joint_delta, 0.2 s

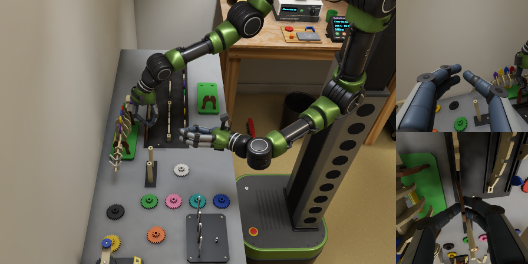R joints -25 35 42 -9 -42 -147, 655 59 951, -9 18 -98, -100 -2 8, 0, tips 0 -8 144, 12 7 147, -12 8 146. L joints 32 -17 100 85 -72 -25, 524 282 1128, 99 -6 12, -1 -94 -34, 3, tips 0 11 146, 12 -10 147, -12 -10 147. Torso joints 830. Base. Camera 549 1067 1945, -6 -69 -72, -100 4 5

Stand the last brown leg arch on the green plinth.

R500495516502489497500t500527483i500475486m500477487 L500500500500500500499t500500500i500500500m500500500 B500500500
